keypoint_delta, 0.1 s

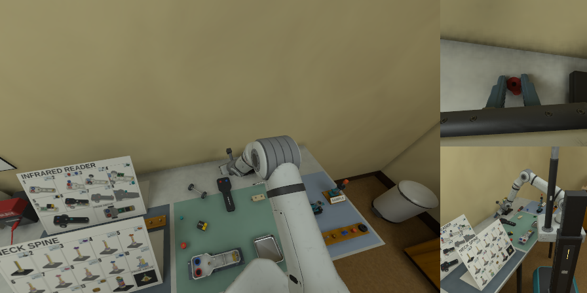R 27 781 586, -29 75 59, 89 -1 46, 23. Base. Head 50 46. Camera 796, 0 72 69, 100 0 0

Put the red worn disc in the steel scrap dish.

R500497500504500502496501498 B500500500
